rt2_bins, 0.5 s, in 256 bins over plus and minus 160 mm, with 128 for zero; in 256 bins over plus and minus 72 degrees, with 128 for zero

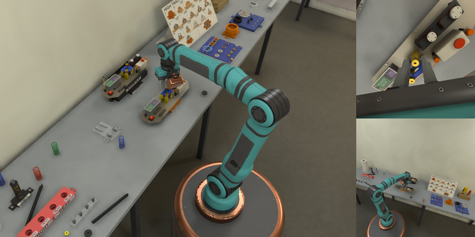R 417 -275 944, 0 0 -100, -81 -59 0, 24. Camera 201 1031 2125, 8 -68 -73, -98 -17 6

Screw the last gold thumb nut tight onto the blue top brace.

0 128 128 129 128 128 128 231
